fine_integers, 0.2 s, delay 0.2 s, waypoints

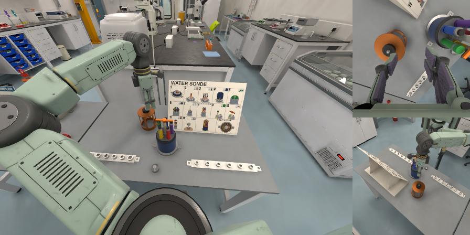R 709 -1 228, -2 1 -100, -98 -18 2, 55. Base. Camera 235 -20 580, 68 -17 -71, -24 -97 0
70874,-75,22772,24130,-20018,-255,5479,0,0,0

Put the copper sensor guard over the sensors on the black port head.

76693,2596,18772,26584,-16818,-46,5592,23,-57,4
